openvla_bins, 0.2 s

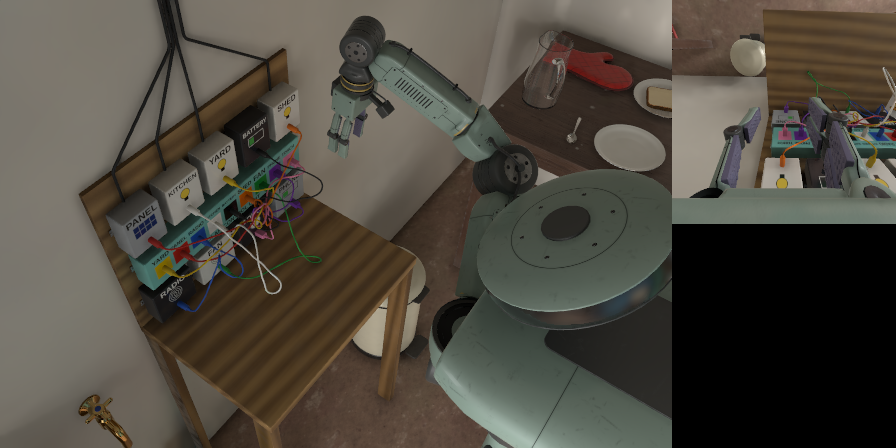R 26 -181 1328, -9 60 80, -59 61 -52, 60. Base. Camera 1250, 0 -64 -77

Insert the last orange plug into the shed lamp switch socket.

done
